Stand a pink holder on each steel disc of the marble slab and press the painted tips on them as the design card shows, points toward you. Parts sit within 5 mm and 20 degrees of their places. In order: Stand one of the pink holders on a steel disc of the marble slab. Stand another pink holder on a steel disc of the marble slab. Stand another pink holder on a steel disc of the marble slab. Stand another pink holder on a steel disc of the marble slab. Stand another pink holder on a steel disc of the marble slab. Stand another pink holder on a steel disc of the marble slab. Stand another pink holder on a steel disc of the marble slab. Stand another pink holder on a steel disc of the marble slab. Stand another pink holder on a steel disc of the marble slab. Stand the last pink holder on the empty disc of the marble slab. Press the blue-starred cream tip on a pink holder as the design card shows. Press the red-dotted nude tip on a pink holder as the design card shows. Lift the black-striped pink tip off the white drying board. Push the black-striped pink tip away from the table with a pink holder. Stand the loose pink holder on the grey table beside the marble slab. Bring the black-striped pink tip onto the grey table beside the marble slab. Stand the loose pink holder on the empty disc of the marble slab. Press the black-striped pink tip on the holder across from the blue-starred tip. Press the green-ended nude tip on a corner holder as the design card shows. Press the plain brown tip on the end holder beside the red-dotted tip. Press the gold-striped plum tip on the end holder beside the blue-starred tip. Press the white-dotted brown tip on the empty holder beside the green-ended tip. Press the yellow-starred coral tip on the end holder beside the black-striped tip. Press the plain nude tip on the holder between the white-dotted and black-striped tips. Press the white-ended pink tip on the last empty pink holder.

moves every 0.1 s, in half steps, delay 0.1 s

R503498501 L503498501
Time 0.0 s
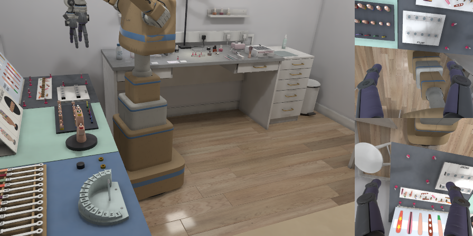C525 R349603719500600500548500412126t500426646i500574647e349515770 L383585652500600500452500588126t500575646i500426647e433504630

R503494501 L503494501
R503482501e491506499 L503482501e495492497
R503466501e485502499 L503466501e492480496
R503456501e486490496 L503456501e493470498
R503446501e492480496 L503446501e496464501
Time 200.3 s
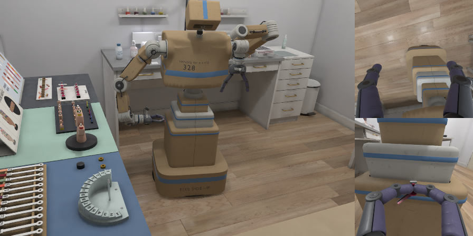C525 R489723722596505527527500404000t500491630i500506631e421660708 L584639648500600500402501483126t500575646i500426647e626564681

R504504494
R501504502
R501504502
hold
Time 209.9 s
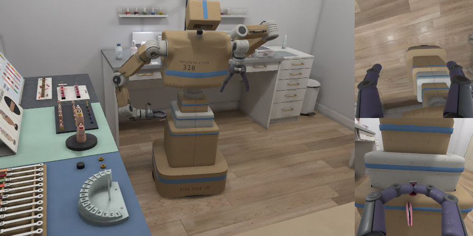C525 R491717729598506519519500402000t500491630i500506631e416656720 L584638649500600500402500483126t500575646i500426647e626564681

R456480494
R456482494
R453486493
R453488491
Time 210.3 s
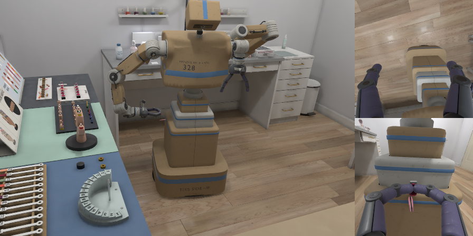C525 R481713728598506519519500402000t500491630i500506631e411651718 L584639648500600500402500483126t500575646i500426647e626564681

R459490491
R466490494
R480494498
hold
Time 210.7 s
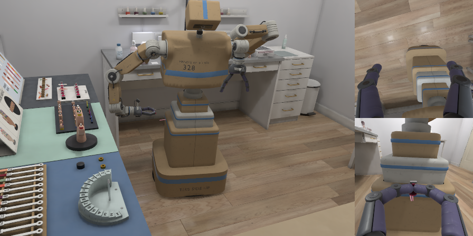C525 R472712726598506519519500402000t500491630i500506631e409648713 L584639648500600500402500483126t500575646i500426647e626564681

hold
hold
hold
hold
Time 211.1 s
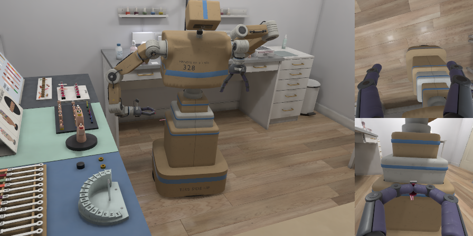C525 R472712726598505519519500402000t500491630i500506631e409648713 L585639648500600500402500483126t500575646i500426647e626564681

hold
R503496501
hold
hold
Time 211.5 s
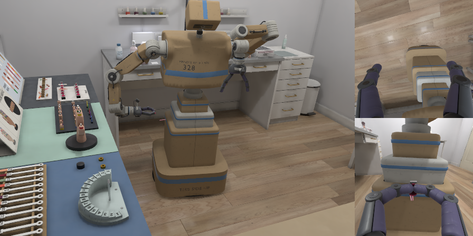C525 R472712726598505519519500402000t500491630i500506631e409648713 L584639648500600500402500483126t500575646i500426647e626564681

R501498502
hold
hold
hold
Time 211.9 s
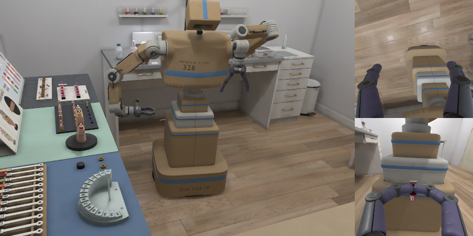C525 R472712726598505519519500402000t500491630i500506631e409648713 L584639648500600500402500483126t500575646i500426647e626564681

R503492501 L501492502
R502484499e500486500 L501482502e496486501
R500474500e502476499 L501472504e496474501
R501464502e502468499 L501464504e497466503
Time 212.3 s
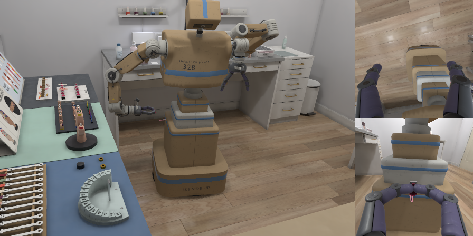C525 R472710726598505519519500402000t500491630i500506631e409647713 L584636648500600500402500483126t500575646i500426647e626562681

R501456502e499460504 L503458503e495462504
R501446502e494452508 L503448501e494454506
R503446501e494450508 L501448502e493454504
R503450501e497454505 L501450502e493456504
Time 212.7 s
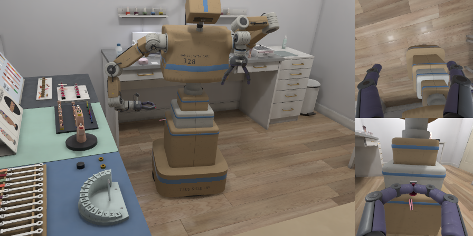C525 R472700726598505519519500402000t500491630i500506631e408638714 L585626648500600500402500483126t500575646i500426647e625554683

R503454501e499458503 L501454504e495458504
R501456502e501460502 L501456504e495458504
R501458502e502460499 L501458502e496460501
R503456501e503460501 L501458502e496460501
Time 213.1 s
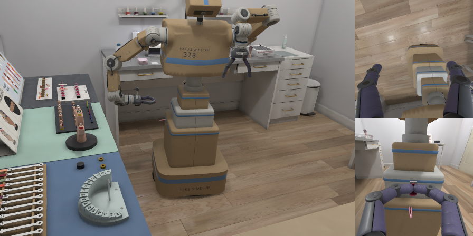C525 R472691726598506519519500402000t500491630i500506631e408629715 L584617649500600500402500483126t500575646i500426647e625544684

R503454501e499458503 L501454502e494458502
R501456502e499460503 L501456504e495460504
R501458502e501460502 L501458504e496462501
R501460502e502462499 L503462501e498462501
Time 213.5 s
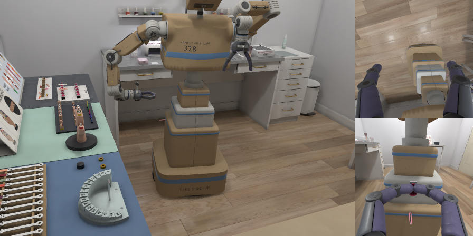C525 R472682726598505519519500402000t500491630i500506631e408620716 L584608649500600500402500483126t500575646i500426647e624535684

R503456501e501460502 L503458501e496460501
R503456501e501460502 L501458502e496460501
R501456504e501460502 L501456504e496460501
R501460502e502464499 L503460503e496462501
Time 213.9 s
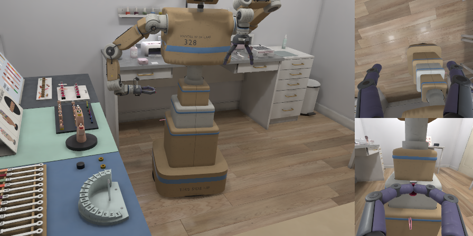C525 R472673726598505519519500402000t500491630i500506631e408611717 L584600649500600500402500483126t500575646i500426647e623527685

R501458502e500460500 L503458501e496460501
R503458501e500462500 L501460502e496462499
R501458502e502462499 L501460504e497462499
R501458502e500460500 L501458504e498460501
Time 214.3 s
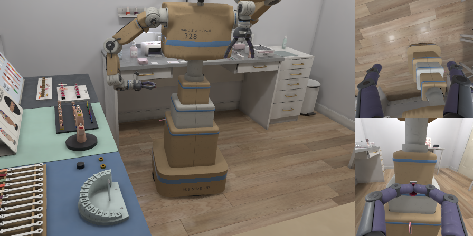C525 R472665726598505519519500402000t500491630i500506631e408603717 L584591648500600500402500483126t500575646i500426647e623518685

R501456502e500460500 L503458501e496460501
R501458504e500460500 L503460501e496460499
R503460503e502462499 L501460504e497462499
R501462502e506466494 L501464504e499464498
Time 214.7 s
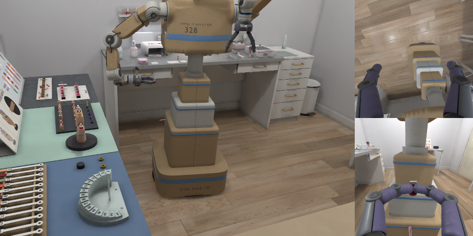C525 R472656726598505519519500402000t500491630i500506631e408595717 L585583648501600500402501483126t500575646i500426647e623510686

R501472502e509476490 L501474504e501472496
R503484501e506486494 L503484501e499484496
Le497494499
hold
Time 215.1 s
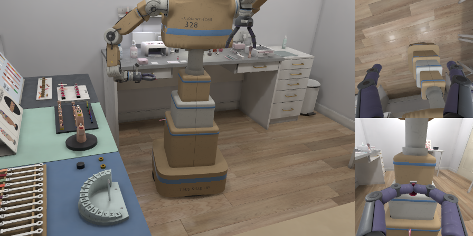C525 R472652726598505519519500402000t500491630i500506631e409589716 L584579648500600500402500483126t500575646i500426647e623504685

R501496502 L501496504
hold
hold
hold
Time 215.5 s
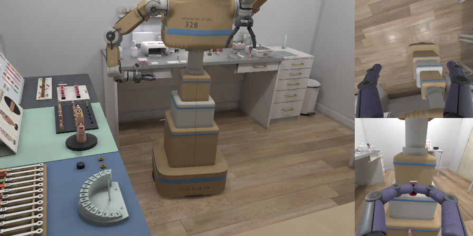C525 R472652726598505519519500402000t500491630i500506631e409589716 L584579648500600500402500483126t500575646i500426647e623504685

R507494489500510500500
R513490475500520500500
R516486465500526500500
R513486458500530500500i500496497
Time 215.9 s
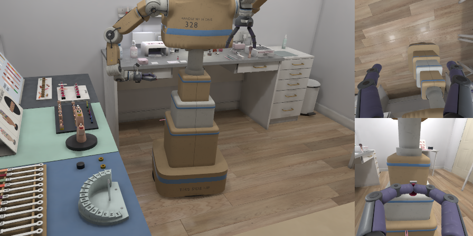C525 R474651722599505510510500401000t500491630i500506631e408588720 L584579648500600500402500483126t500575646i500426647e623504685

R509486453500534500500i500495497
R506484449500538500500t500502499i500495496
R500484445500542500500t500503499i500494496
R492484439500546500500
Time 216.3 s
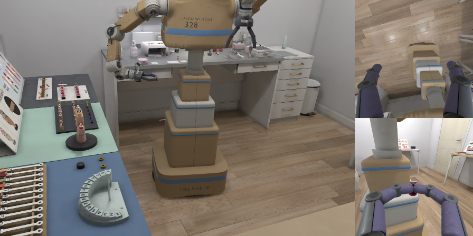C525 R475648710599505486486500401000t500491630i500506631e409587732 L584579648500600500402500483126t500575646i500426647e623504685

R485484437498548501500
R476484436498550501500t500503498
R464484438500552500500
R454486439500554500500
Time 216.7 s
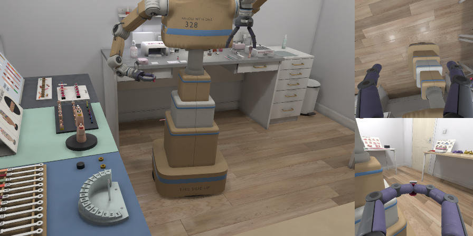C525 R471645696588506454454500411000t500491630i500506631e415586749 L584578648500600500402500483126t500575646i500426647e623504685

R444486445500556500500
R432488449500558500500
R420490455497558499500
R411492460497558499500
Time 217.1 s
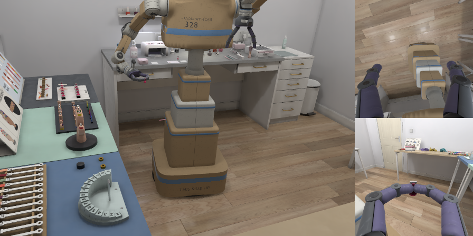C525 R457643683564507423423500436000t500491630i500506631e428588763 L584578648500600500402500483126t500575646i500426647e623504685

R401496470500558500500
R394498479500560500500
R389498491500558500500
R384500499498558501500
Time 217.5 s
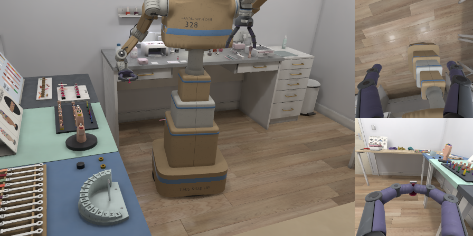C525 R434643677528507404404500472000t500491630i500506631e442591769 L584578648500600500402500483126t500575646i500426647e623504685

R382504508498556501500
R383506516499556498500
R384508526499554498500
R389508533500552500500
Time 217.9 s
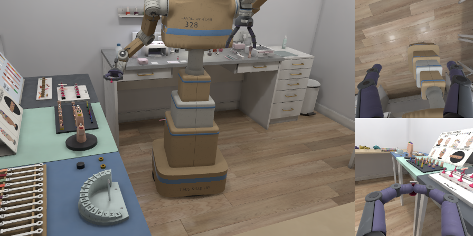C525 R407644679489506401401500511000t500491630i500506631e452596768 L584578648500600500402500483126t500575646i500426647e623504685

R391508541500550500500
R397510545500548500500
R406510546500546500500
R417510547500542500500
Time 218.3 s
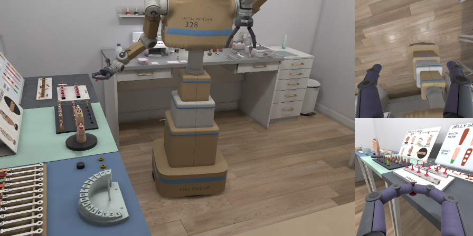C525 R383646689457506410410500543000t500491630i500506630e457601763 L584578648500600500402500483126t500575646i500426647e623504685

R427508546500538500500
R438508542500532500500
R448506541499528498500
R457506536500524500500
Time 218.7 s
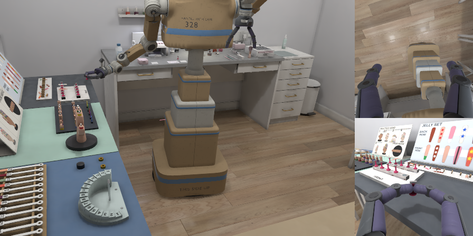C525 R367648699436506424424500565000t500491630i500506630e458605759 L584578648500600500402500483126t500575646i500426647e623504685

R477510520500516500500i500495497
R494512506t500502499
R501508502i500496497
Rt500501499i500497498
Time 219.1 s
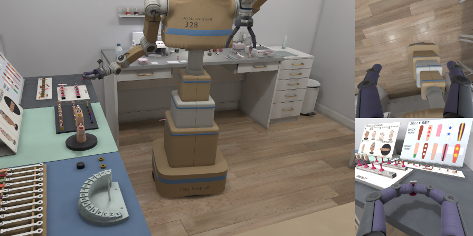C525 R363650703429506430430500571000t500491630i500506630e457606756 L584578648500600500402500483126t500575646i500426647e623504685

hold
hold
Rt500502499
hold
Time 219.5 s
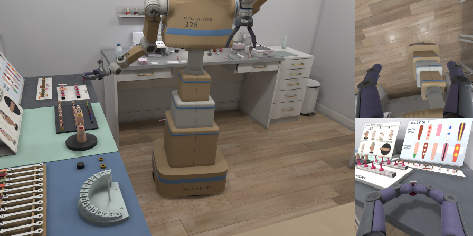C525 R363651703429506430430500571000t500490630i500506630e457606755 L584578648500600500402500483126t500575646i500426647e623504685

R501502502
R501512502
R503518501
R503516501
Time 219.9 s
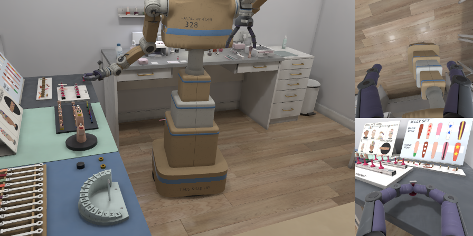C525 R363653703429506430430500571000t500490630i500506630e456607755 L584578648500600500402500483126t500575646i500426647e623504685

R501512502
R501508502
R501504502
R501502502
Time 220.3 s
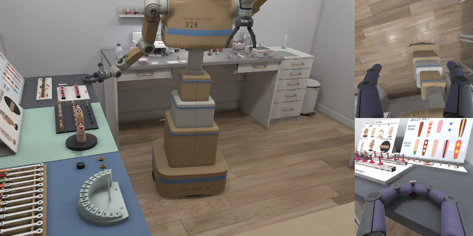C525 R363656703429506430430500571000t500490630i500506630e454607753 L584578648500600500402500483126t500575646i500426647e623504685

hold
R503498501
R503498501t500501499i500499499
Rt500500499i500499500
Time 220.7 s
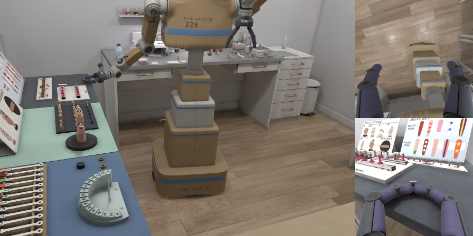C525 R363656703429506430430500571000t500490630i500506630e454607753 L584578648500600500402500483126t500575646i500426647e623504685

Rt500498500i500502500
Rt500495500i500505500
Rt500493500i500509500
Rt500495500i500508500
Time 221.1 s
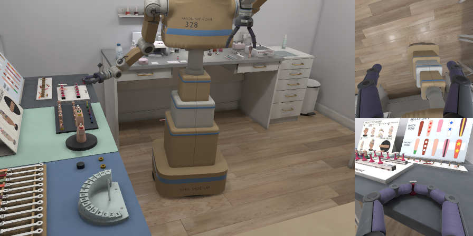C525 R363656703429506430430500571005t500487630i500509630e454607753 L584578648500600500402500483126t500575646i500426647e623504685

hold
hold
hold
hold
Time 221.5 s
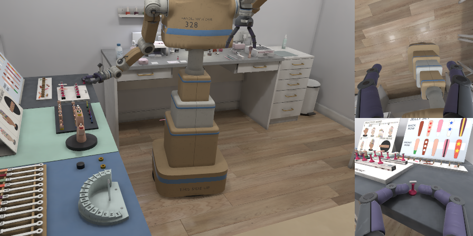C525 R363656703429506430430500571015t500483630i500515630e454607753 L584578648500600500402500483126t500575646i500426647e623504685

hold
hold
R504496505
R510496509
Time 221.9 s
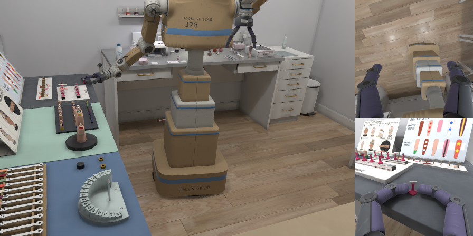C525 R363656703429506430430500571015t500483630i500516630e454607753 L584578648500600500402500483126t500575646i500426647e623504685

R516490516
R520480523
R523466526
R523452524
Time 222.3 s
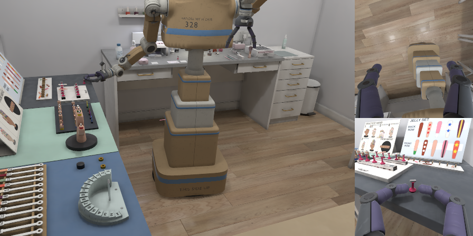C525 R366654706429507430430500571015t500483630i500516630e458607755 L584578648501600500402501483126t500575646i500426647e623504685

R516458518
R510478509
hold
hold
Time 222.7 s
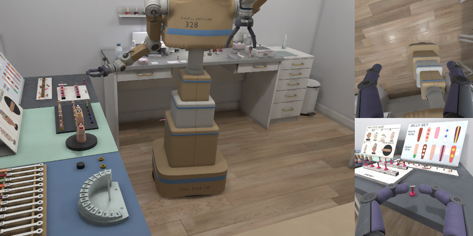C525 R369647709429507430430500571015t500483630i500516630e464604760 L585578649500600500402500483126t500575646i500426647e623504685

R501496502
hold
hold
R501498502e494494508
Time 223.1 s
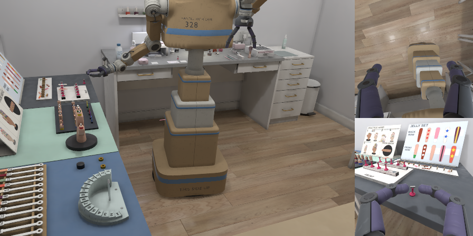C525 R369647709429506430430500571015t500483630i500516630e464604760 L584578648500600500402500483126t500575646i500426647e623504685

Re487486519
Re483482525
Re480482523
Re477482520
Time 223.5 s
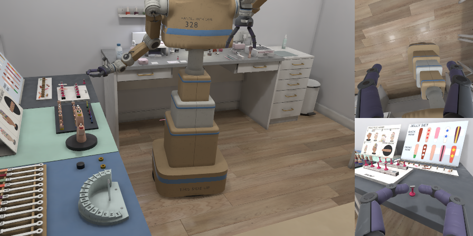C525 R369648709429507430430500571015t500483630i500516630e462602763 L584579649500600500402500483126t500575646i500426647e623504685

Re474482517
R504498501e477484514
R517496501e495490510
R529500499499500498500
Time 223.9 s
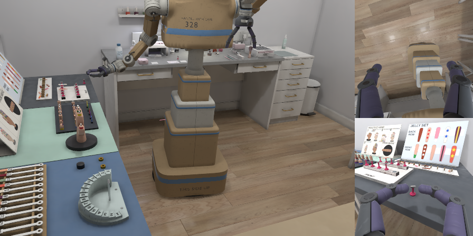C525 R370648708429507430430500571015t500483630i500516630e457598767 L584578648500600500402500483126t500575646i500426647e623504685

R540512499504502492500
R546528504509506484500
R551546508513508475500
R557560512515508470500
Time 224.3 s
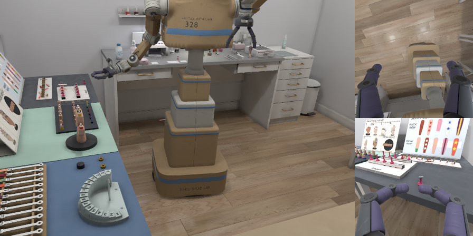C525 R378652709428516433432503573015t500483630i500516630e462596770 L584579648500600500402500483126t500575646i500426647e623504685

R564566514518510465500
R571574516521512461500e520484516
R577576521522512459500e508482516
R581578521521512457500e501484515
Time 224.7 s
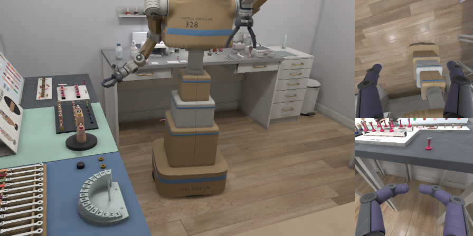C525 R392668711431543442440509579015t500483630i500516630e468593773 L585579648500600500402500483126t500575646i500426647e623504685

R586582524523512454500e499490509
R587582526523512454500e491496505
R590582529525514454500e492500501 L501498502
R592578528526514451500
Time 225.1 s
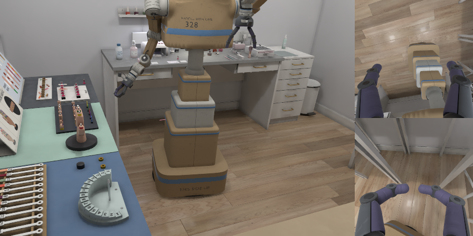C525 R411687717445572457452514586015t500483630i500516630e468591775 L585579648500600500402500483126t500575646i500426647e623504685

R593576526526514451500
R593572526526514451500
R599566526526514451500
R604560526524514452500
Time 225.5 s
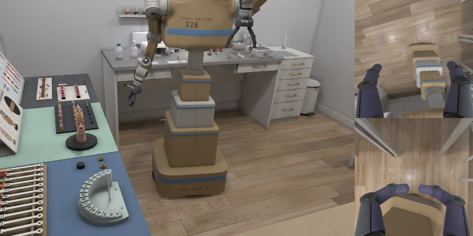C525 R432704723470593477466513593015t500483630i500516630e468594772 L585579648500600500402500483126t500575646i500426647e623504685

R615552527525512454500
R621544527523512454500e501524472
R620538523521512457500e494524470
R609532518519512462500e499526466
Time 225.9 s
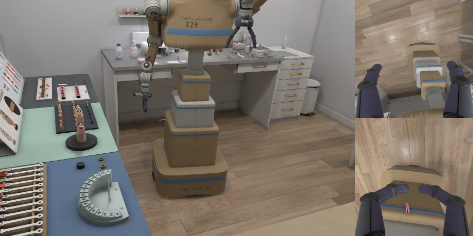C525 R457715729501600494478506597015t500483630i500516630e469599767 L585579648500600500402500483126t500575646i500426647e623504685

R592526511515508470500
R573524503509506478500
R551526494
R533524491
